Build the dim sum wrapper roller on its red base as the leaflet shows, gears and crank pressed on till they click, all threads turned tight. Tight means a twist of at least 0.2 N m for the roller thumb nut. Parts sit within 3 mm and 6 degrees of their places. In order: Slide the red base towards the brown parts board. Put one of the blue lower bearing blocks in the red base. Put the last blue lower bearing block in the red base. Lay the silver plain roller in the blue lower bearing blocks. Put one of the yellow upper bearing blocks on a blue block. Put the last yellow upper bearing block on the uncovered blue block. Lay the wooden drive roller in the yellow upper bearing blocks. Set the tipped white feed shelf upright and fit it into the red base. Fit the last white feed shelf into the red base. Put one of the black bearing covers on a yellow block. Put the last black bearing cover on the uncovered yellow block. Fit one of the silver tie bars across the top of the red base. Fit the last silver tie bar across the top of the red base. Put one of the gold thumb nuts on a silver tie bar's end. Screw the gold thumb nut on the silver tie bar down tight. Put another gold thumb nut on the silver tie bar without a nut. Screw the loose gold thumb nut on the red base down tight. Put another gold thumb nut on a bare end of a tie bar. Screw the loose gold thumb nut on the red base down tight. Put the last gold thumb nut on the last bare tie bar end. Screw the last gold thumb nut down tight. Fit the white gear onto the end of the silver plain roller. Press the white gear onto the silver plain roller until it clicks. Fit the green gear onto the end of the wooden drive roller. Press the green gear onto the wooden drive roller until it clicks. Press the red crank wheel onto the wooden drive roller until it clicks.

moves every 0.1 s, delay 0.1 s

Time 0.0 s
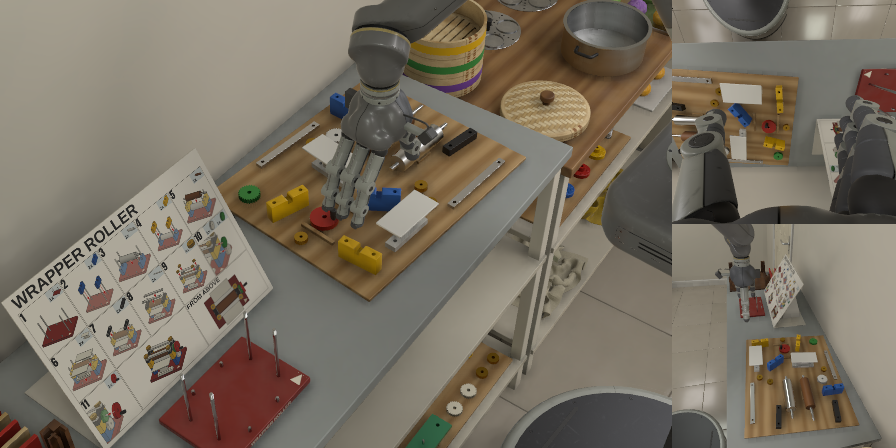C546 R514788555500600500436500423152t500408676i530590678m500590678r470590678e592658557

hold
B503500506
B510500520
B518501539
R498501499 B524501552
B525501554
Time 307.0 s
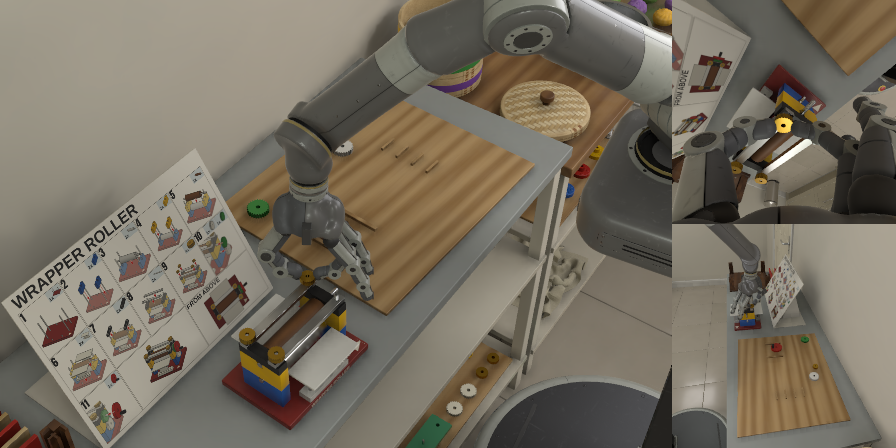C546 R485817527496599488599502487017t500479657i530598675m500519660r470598675e556680514

R500502498500512498500
hold
Ri500498501m500487493r500498500
Rt500505497i500499501m500489495
R500502498500497500500t500502499i500499500m500496498r500501500
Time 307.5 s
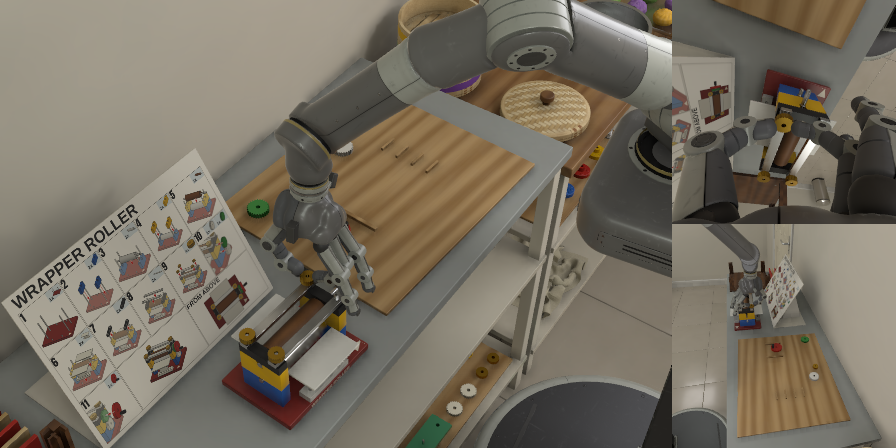C546 R485817527496599489591499459017t500479657i530595676m500519660r470595676e557682510

R501502498500494500500t500499500i500501499m500501500
R501502499500476502500t500498500m500502500
R500502499501456504500t500497500m500504500
R500501500502448506500t500497500
R500501501502446506500m500503500
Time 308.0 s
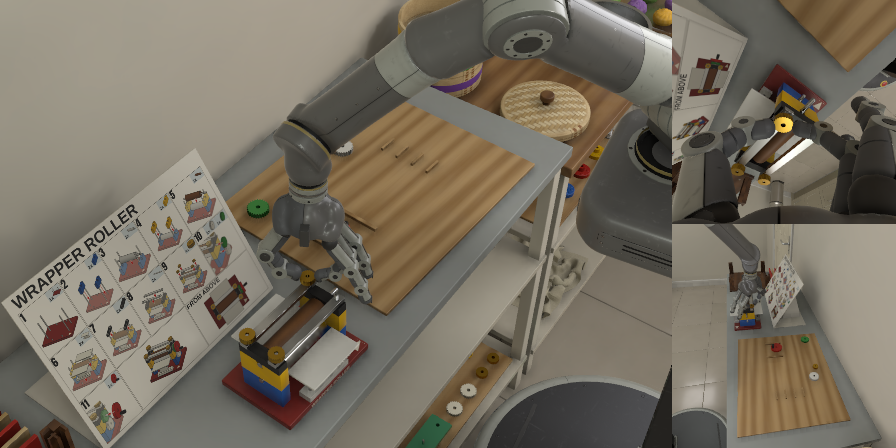C546 R485818526496599489600504503021t500477657i530596675m500521660r470597676e556680514

R501500501502446506500i500504499r500503498
R500499501502447506500i500516492r500514492
R500500501502447506500t500500501i500520488r500517490
R500500500501447506500r500516490
R499500500501447506500t500500501i500514490r500514490
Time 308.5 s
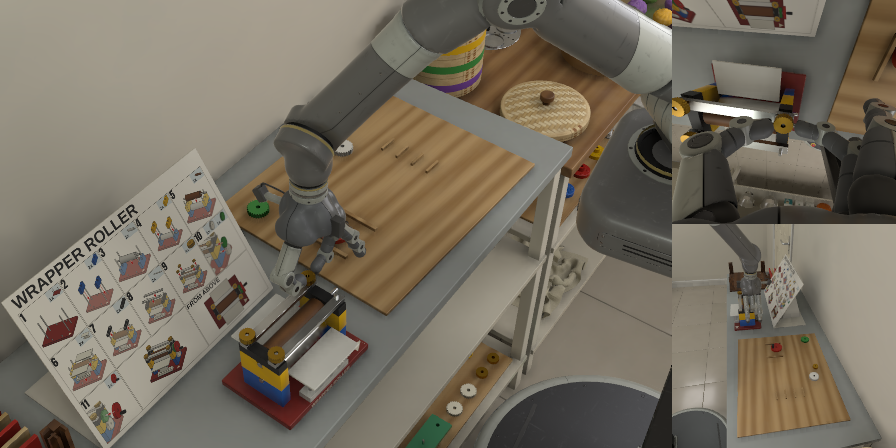C546 R485818527496599489548511587025t500475657i530611667m500523660r470610668e555677526

R499500501502447506500i500510492r500512491e498498526
R500500500502447506500
R500499500502447506500i500504497r500504496
R500500500502447506500r500503497
R500500500501447506500r500504496
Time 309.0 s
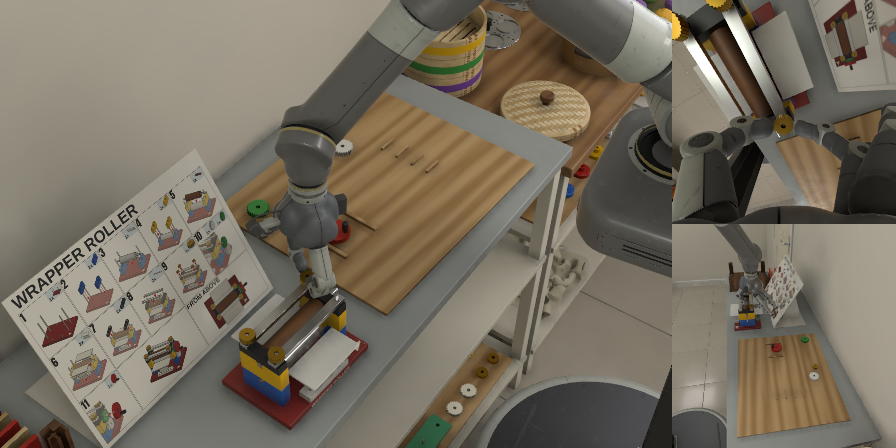C546 R485817527496599489449507586025t500475658i530624657m500523660r470621660e554676539

R500500500501447505500r500503497
R500500500502447506500r500505496
R500500499502447506500
R501500499502447506500
R500500500502447506500r500501499
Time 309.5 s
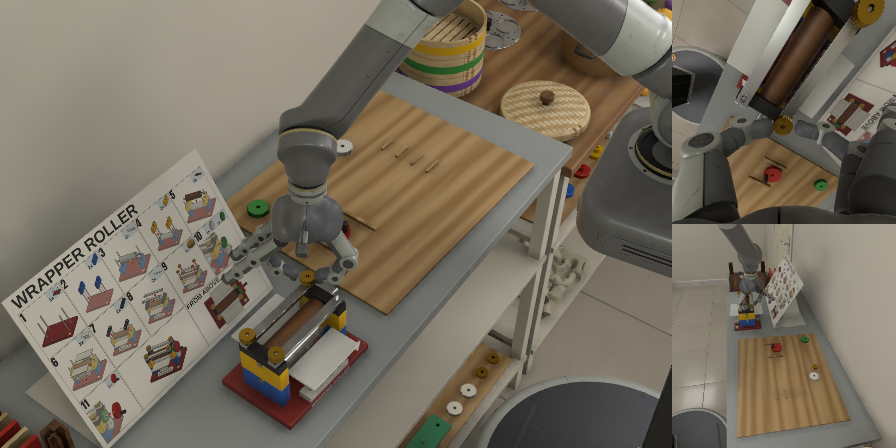C546 R485818526496599489400496501025t500475658i530625657m500523660r470624657e553677551

R500500500502447506500
R500500500502447506500
R501500500502447506500
R501500500502447506500
R500500500502447506500
